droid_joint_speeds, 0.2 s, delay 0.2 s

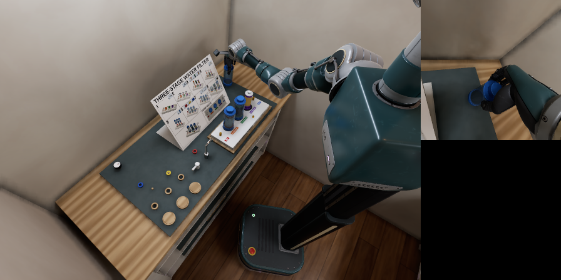R joints 19 37 37 51 -2 -56 29, 416 -724 135, 0 1 -100, 29 -96 0, 50, tips 16 14 124, 21 79 125, 3 80 125, -12 74 121, -28 75 109. Torso joints 897. Base. Camera 345 346 954, 9 -56 -82, -99 -16 0

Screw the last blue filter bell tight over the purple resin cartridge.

[-0.75, -0.09, 0.37, 1.16, 0.93, -0.48, -0.91, 0.63, 0.000, 0.000, 0.000, 0.000, 0.000, 0.000, 0.000, 0.000, 0.000, 0.000, 0.000, 0.000, 0.000, 0.000, 0.000, 0.000, 0.000, 0.000, 0.00]
